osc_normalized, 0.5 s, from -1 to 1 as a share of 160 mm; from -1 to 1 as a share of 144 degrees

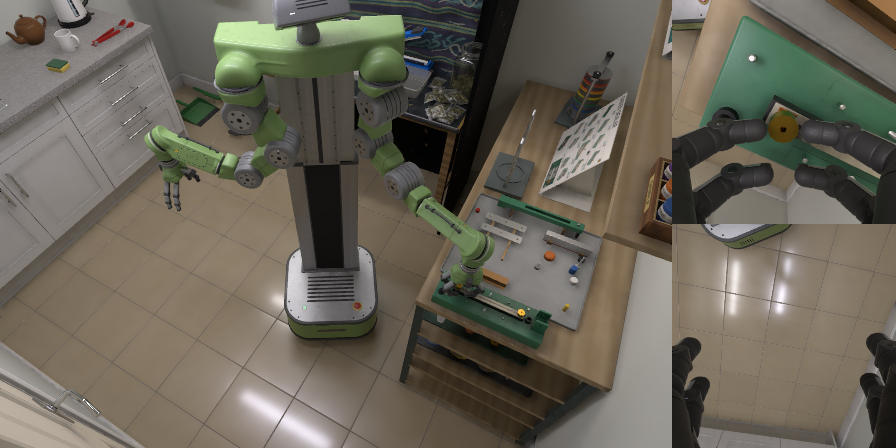R 22 -514 143, 0 0 -100, 95 -31 0, 126, tips 18 -74 147, 18 74 147, -18 74 147, -18 -74 147. L 437 441 77, 0 0 -100, 7 100 0, 23, tips 18 19 130, 18 -20 130, -18 -15 129, -18 16 128. Base. Camera 1136 76 1341, -62 -2 -79, 2 100 -4

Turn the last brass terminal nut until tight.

[0.000, 0.000, 0.000, 0.000, 0.000, 0.000, -1.00, 0.000, 0.000, 0.000, 0.000, 0.000, 0.000, 0.000, 0.000, 0.000, 0.000, 0.000, 0.000, -0.055, 0.093, 0.002, -0.001, -0.002, 0.399, 0.65, 0.000, 0.000, 0.006, 0.000, 0.013, 0.000, 0.000, -0.019, 0.015, 0.000, 0.012, 0.013, 0.000, 0.000, 0.000]
